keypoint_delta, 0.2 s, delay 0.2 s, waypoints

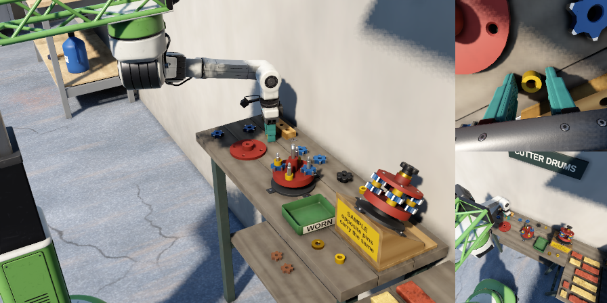R 90 977 1703, 0 100 0, -10 0 99, 40. Base. Camera 990, -3 52 85, 100 7 0

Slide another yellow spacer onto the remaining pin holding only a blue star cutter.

R500500501497500527503500473 B500500500
